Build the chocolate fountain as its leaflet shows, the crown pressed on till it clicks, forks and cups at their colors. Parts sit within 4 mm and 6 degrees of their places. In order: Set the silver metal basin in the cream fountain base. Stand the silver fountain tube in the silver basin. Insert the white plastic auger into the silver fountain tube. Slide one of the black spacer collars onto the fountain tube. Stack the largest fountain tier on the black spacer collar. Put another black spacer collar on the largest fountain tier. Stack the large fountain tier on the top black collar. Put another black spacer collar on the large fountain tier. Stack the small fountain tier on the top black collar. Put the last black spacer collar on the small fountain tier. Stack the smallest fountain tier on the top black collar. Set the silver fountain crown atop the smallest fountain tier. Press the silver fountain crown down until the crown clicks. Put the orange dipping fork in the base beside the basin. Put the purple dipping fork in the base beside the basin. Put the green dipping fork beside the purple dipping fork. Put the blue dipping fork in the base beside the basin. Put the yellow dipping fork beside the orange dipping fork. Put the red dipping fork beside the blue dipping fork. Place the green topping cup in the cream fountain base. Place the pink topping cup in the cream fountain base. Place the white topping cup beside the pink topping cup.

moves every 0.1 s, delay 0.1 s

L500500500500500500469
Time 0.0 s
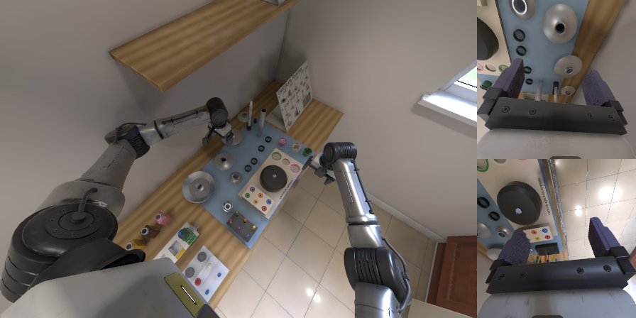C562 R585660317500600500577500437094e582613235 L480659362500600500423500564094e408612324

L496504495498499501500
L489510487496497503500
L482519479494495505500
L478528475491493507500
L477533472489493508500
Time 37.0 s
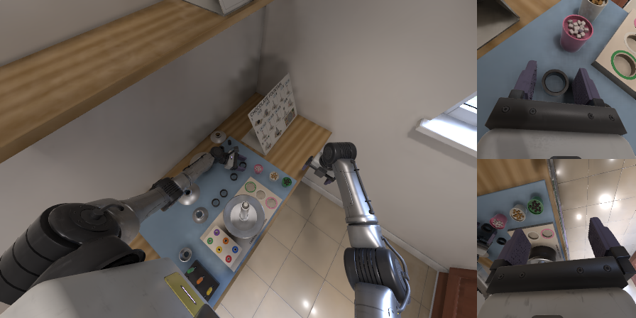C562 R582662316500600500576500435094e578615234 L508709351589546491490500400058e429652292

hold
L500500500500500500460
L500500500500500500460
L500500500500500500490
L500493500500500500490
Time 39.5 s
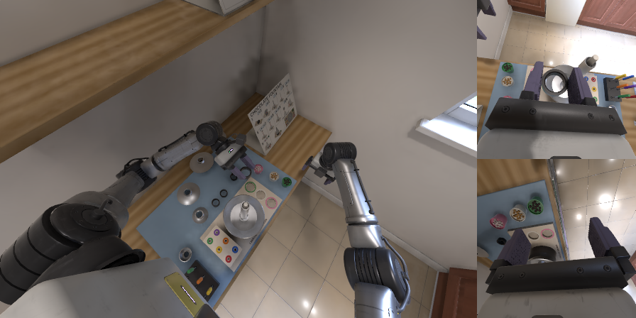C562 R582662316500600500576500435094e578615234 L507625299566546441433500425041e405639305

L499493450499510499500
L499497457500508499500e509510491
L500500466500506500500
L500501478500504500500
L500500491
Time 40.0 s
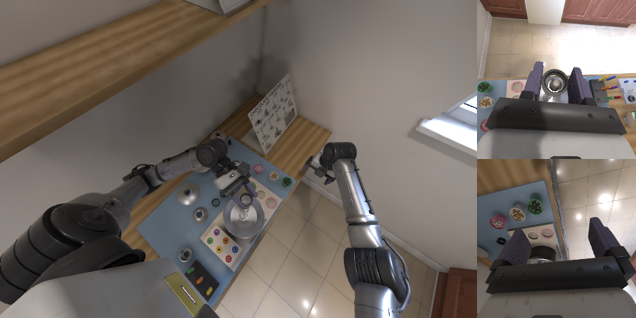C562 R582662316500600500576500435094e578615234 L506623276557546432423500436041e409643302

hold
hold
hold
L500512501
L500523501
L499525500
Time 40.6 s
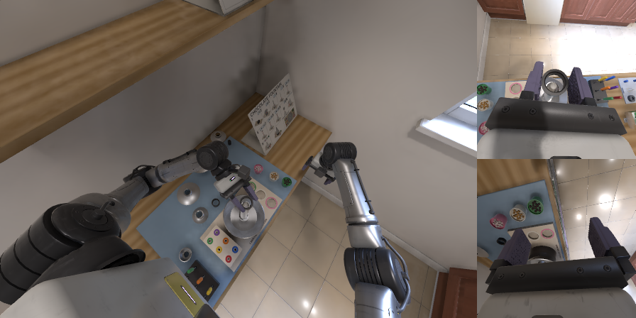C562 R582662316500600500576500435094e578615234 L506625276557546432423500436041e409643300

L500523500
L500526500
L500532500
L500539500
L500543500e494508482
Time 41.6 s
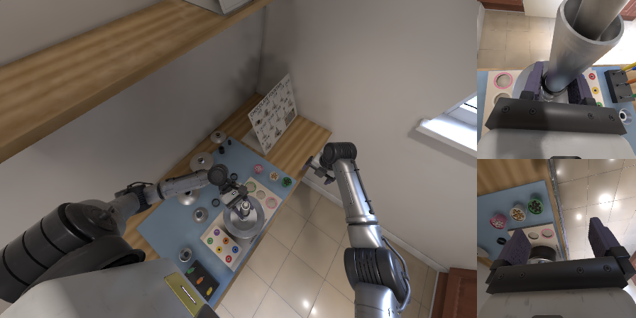C562 R582662316500600500576500435094e578615234 L506663276557545431423500436041e402649285

L500540500
L500531500
L500521500
L500511500
hold
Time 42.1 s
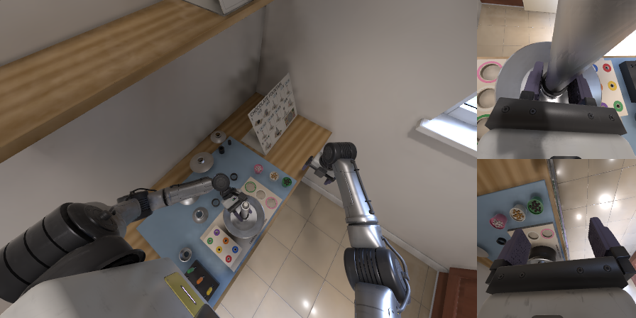C562 R582662316500600500576500435094e578615234 L506682275557545431423500436041e403652281

hold
L500500500500500500517
hold
hold
hold
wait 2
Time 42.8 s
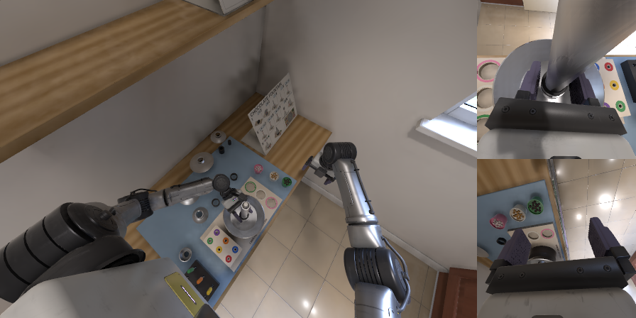C562 R582662316500600500576500435094e578615234 L506683275557545431423500436052e403652280

hold
hold
L499499502
L493495509
L486491517
L482490522500497500500
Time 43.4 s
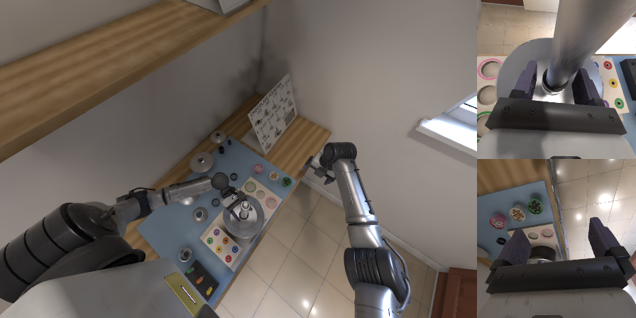C562 R582662316500600500576500435094e578615234 L504682278557545431423500436058e402651281

L482491524500492500500
L483495524500487500500
L483499525500483500500
L483502525500481500500e478494484
L484503525500481500500e481496482
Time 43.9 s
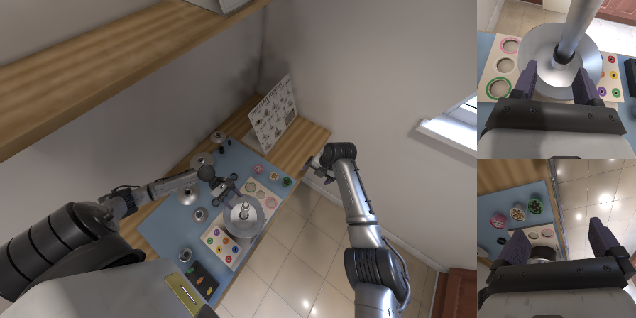C562 R582662316500600500576500435094e578615234 L495679291570546445438500421058e391646281

L484505525499481500500
L483506526500481500500
L482506526500481500500
L483507526500481500500
L483508526500481500500
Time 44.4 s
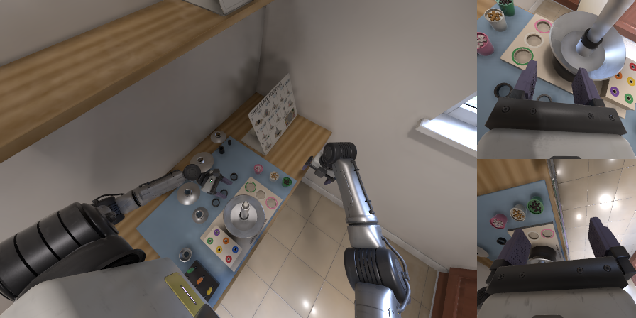C562 R582662316500600500576500435094e578615234 L486681305585545473469500405058e382644272

L483508525500482500500
L483508525500482500500
L483508526500481500500
L482508526500481500500
L482508526500481500500
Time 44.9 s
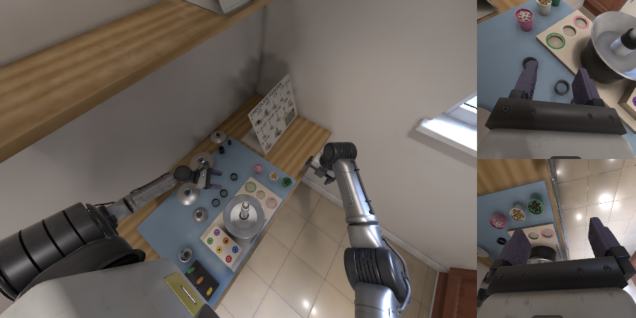C562 R582662316500600500576500435094e578615234 L477686319589545503504499400058e379643264

L481509526501481500500
L482509525501481500500
L481509525500481501500
L481509526500481500500
L481508526500481500500
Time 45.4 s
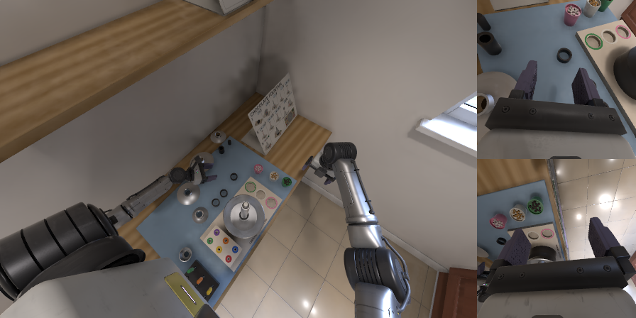C562 R582662316500600500576500435094e578615234 L466690333582546534538500407058e380645257

L481508525500481500500
L480508525500481500500
L480508525500481500500
L480508525500481500500
L480507525500481500500
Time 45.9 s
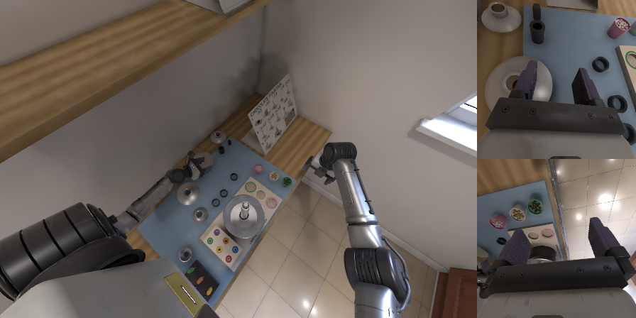C562 R582662316500600500576500435094e578615234 L456695347566545560567500426058e386650251

L479506525500482501500
L480506524500482501500
L484504519500485500500
L489503513500489500500
L493501507500494500500
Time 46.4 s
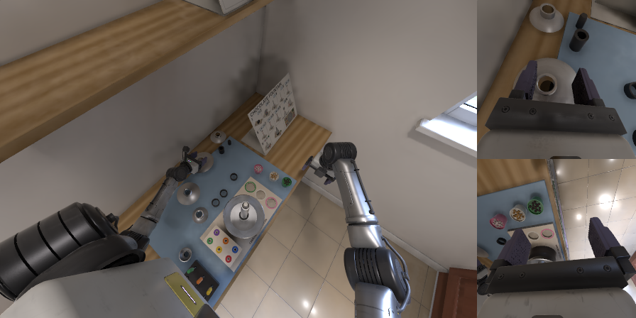C562 R582662316500600500576500435094e578615234 L446697359545545577586499450058e404658246

hold
hold
hold
L498499502499498497500
L496498502498495493500
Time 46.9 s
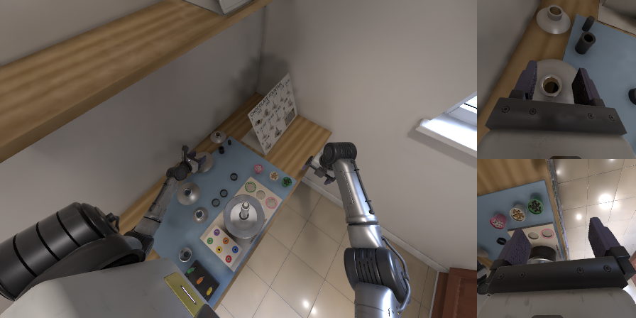C562 R582662316500600500576500435094e578615234 L445698360542545578588499453058e408659246

L495498502498495492500
L496498501498495493500
L497499501499497496500
L500500500500499498500
hold
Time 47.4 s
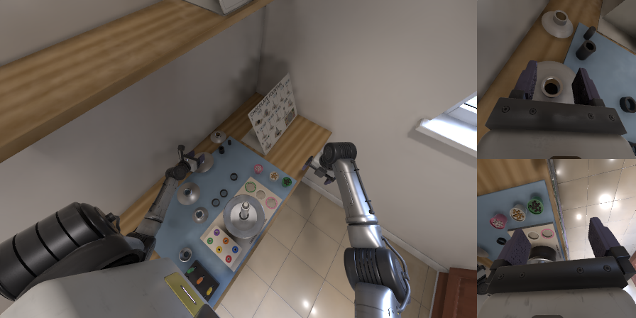C562 R582662316500600500576500435094e578615234 L443697361541543580591488460058e410660245

hold
L501506502496501501500
L501513502493501501500
L502517501
L502518499
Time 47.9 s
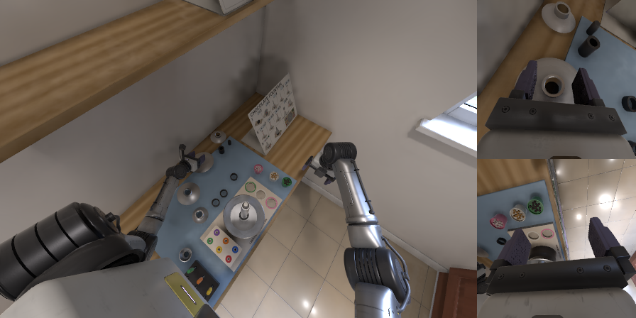C562 R582662316500600500576500435094e578615234 L443700361542548577591486460058e411660246

L501513499
hold
L500500500499500500500
hold
hold
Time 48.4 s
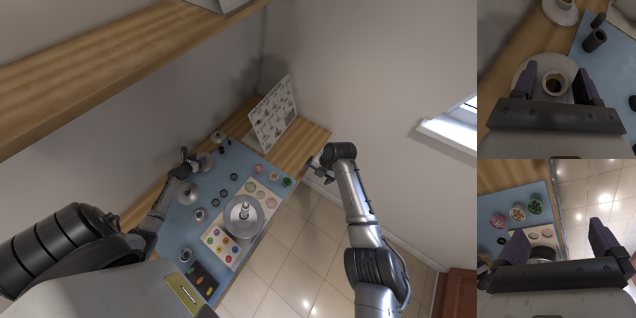C562 R582662316500600500576500435094e578615234 L444705361542549577591485460058e411660248

L500500500500500500460
L500500500500500500460
L500500500500500500460
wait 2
L500500500500500500460
L500500500500500500460
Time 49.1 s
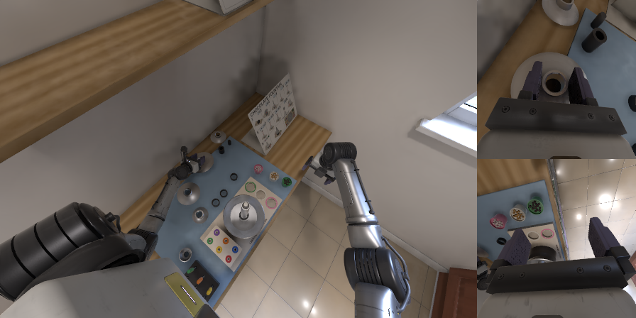C562 R582662316500600500576500435094e578615234 L444705361542549577591485460041e411660248

hold
L500498500
L501488500
L501475499e503500493
L502467499501501500500e502500492
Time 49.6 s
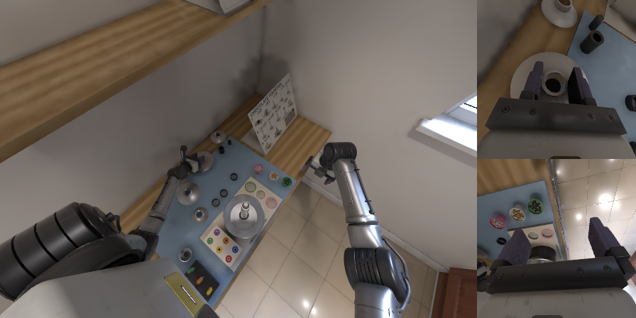C562 R582662316500600500576500435094e578615234 L444701361542549577591485460041e412660247

L502464498501504500500e505501493
L505461496501510501500e498500498
L507458494501515501500e480495504
L507456492501518501500e467491509
L509456490501519500500e463488512
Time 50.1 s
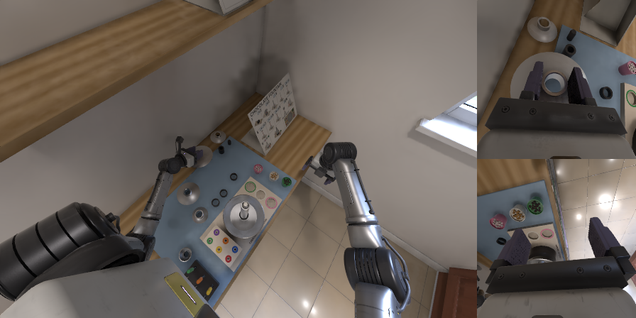C562 R582662316500600500576500435094e578615234 L446681358553549570583487446041e409660245

L511456488501519500500e465487514
L512457487501519500500e468486516
L513458485501519500500e471486517
L514459484502519500500
L515460482502519500500
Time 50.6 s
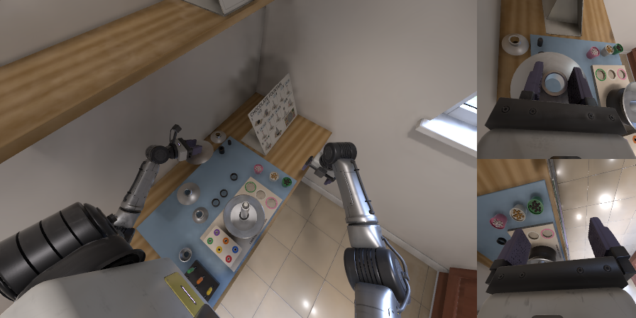C562 R582662316500600500576500435094e578615234 L452658351573548549560489421041e392653252

L516460480501519500500
L517462478501519500500
L518464476501519500500
L520466474502519500500
L521467473502519500500
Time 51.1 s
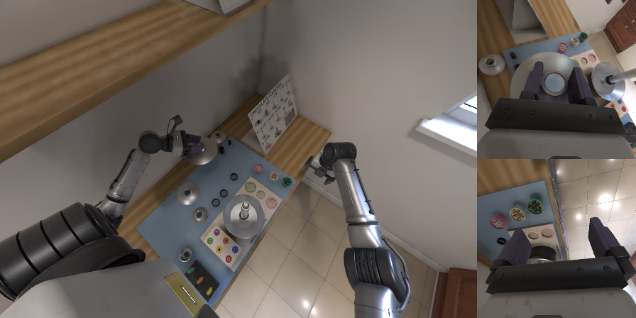C562 R582662316500600500576500435094e578615234 L461638339585548522529492405041e382646263

L522470472501519499500
L523472470501519499500e492486527
L524475468501519499500e493486527
L524478467501519499500
L525481465501519499500
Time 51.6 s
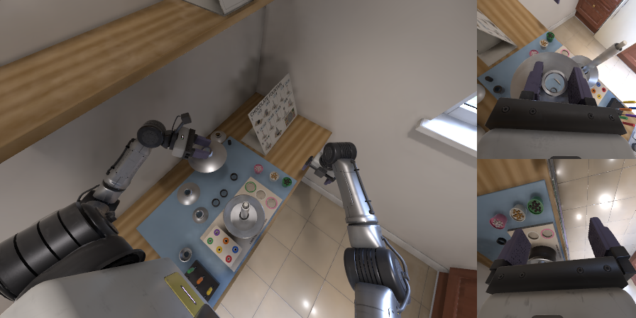C562 R582662316500600500576500435094e578615234 L473623323588547493495494400041e379639276

L526484464501519499500
L527487464501519499500
L527490464501519499500e521502525
L527493463501519499500e526505523
L527496462501518499500e530506521
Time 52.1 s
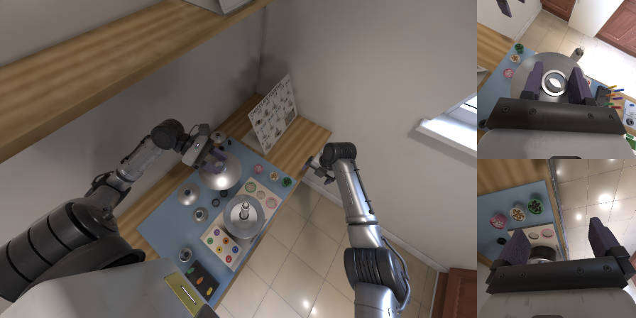C562 R582662316500600500576500435094e578615234 L487616303581547464461497408041e385638290

L527498462501518499500e533508518
L527501463500519498500e537510515
L527504464500519498500e539511511
L525507466500517499500e539512507
L520507472501514499500e532510503
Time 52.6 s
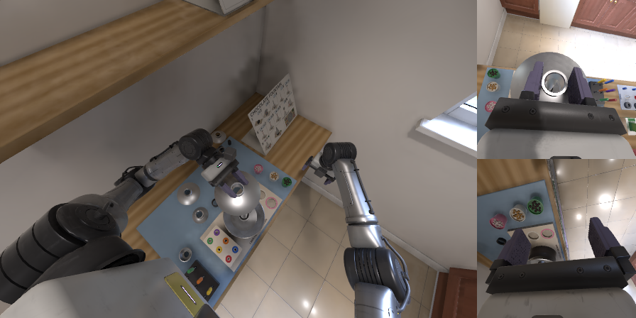C562 R582662316500600500576500435094e578615234 L501616283565546439432499427041e403642299

L514506480501511499500
L508503490
L503501497
L500500500499500500500
hold
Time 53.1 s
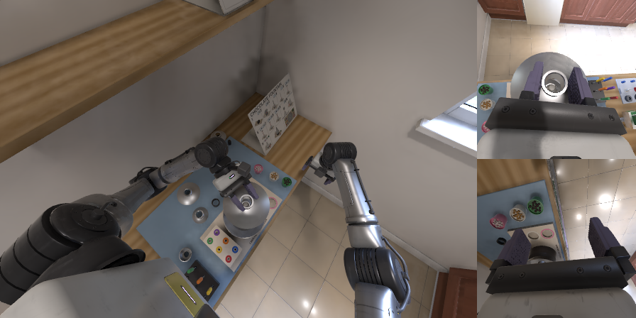C562 R582662316500600500576500435094e578615234 L506619275557546432423500436041e414645300

hold
L500511500
L500521500
L500524500
L500522500
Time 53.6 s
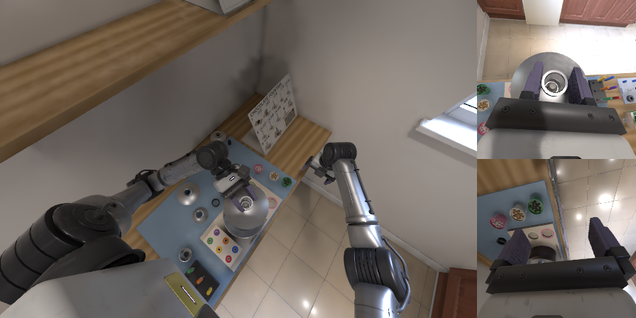C562 R582662316500600500576500435094e578615234 L506624275557545431423500436041e412646297

L500524501
L500528500e492505485
L500534500e491506482
L500540500e490506482
L500542500e491505483
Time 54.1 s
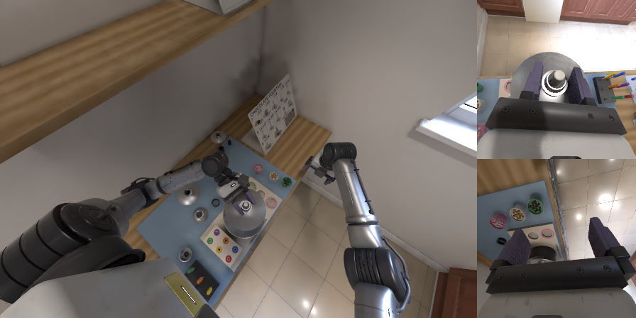C562 R582662316500600500576500435094e578615234 L506640275557545431423500436041e407649290

L500543500e493505484
L500543500
L500542500
L500540500
L500537500
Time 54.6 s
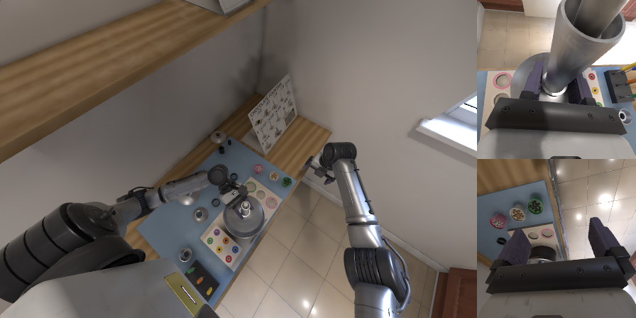C562 R582662316500600500576500435094e578615234 L506663275557545431423500436041e403651282

L499529500
L500519501
L500509500
L500503500
hold
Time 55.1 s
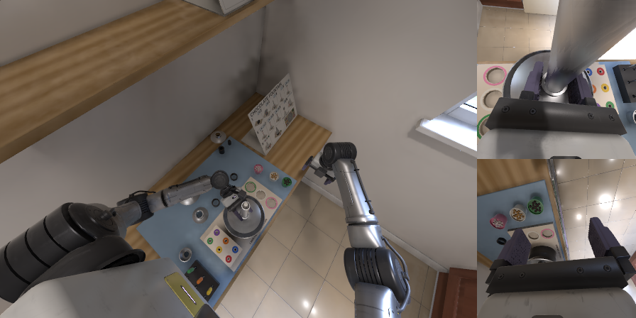C562 R582662316500600500576500435094e578615234 L506674275557545431423500436041e403653278

hold
L500502500501500500517
hold
hold
hold
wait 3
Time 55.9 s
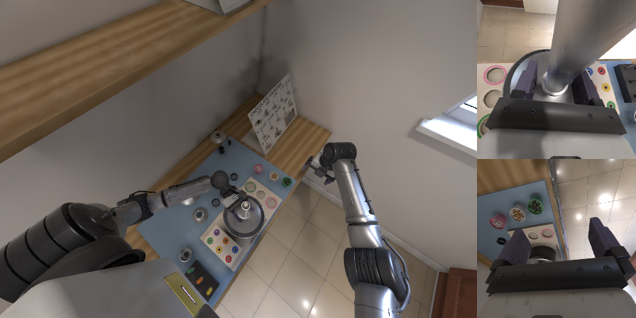C562 R582662316500600500576500435094e578615234 L506675275557545431423500436058e403653278

hold
L496497504
L489492513
L483489520500501500500
L481490523500502500500
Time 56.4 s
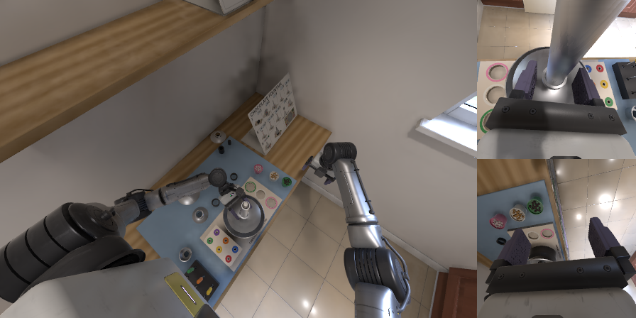C562 R582662316500600500576500435094e578615234 L503673279557546431423500436058e402652280

L481494523500504500500
L480500523500506500500e495492513
L480509524500508500500
L479519525500510500500
L479528526500511500500
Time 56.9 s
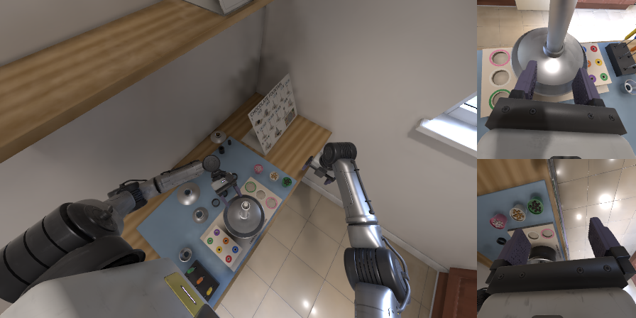C562 R582662316500600500576500435094e578615234 L493673292549545426417501445058e398647287

L479536526500512501500
L481542523500512501500
L483544520500512500500
L486540516500511500500
L489532512501509500500
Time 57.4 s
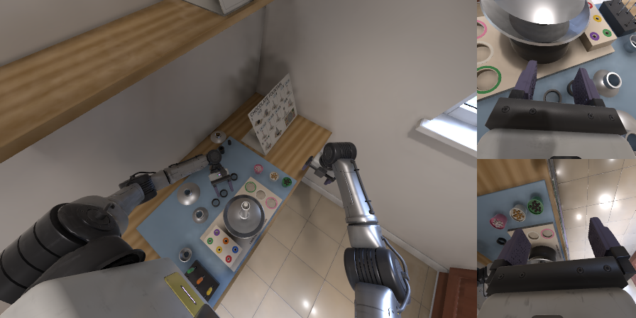C562 R582662316500600500576500435094e578615234 L482694304532545416407500464058e405646295

L493521508501506500500
L497510503
hold
hold
hold
L499508500
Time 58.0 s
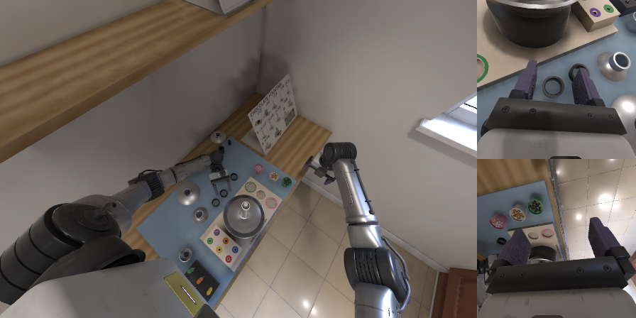C562 R582662316500600500576500435094e578615234 L480701307526545415404501471058e412646297

L499517500
L500519499
L501516499
L500510500
hold
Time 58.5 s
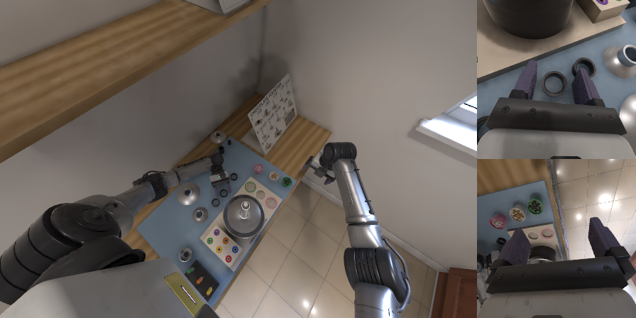C562 R582662316500600500576500435094e578615234 L480708307526545415404501471058e416648297

hold
hold
L500500500500500501460
L500500500500500501460
L500500500500500500460
L500500500500500500460
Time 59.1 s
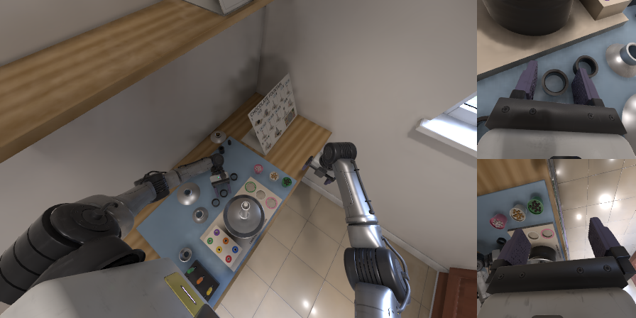C562 R582662316500600500576500435094e578615234 L480709307526545415404500471052e417648297

L500500500500500500460
L500500500500500500490
L500500500500500500490
L500500500500500500490
L500494500
L500483500
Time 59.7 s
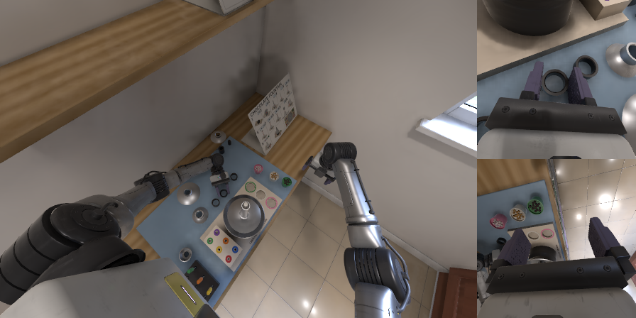C562 R582662316500600500576500435094e578615234 L480709307526545415404500471040e417648297

L501471500
L501460499
L503453497
L503450496
L504449495
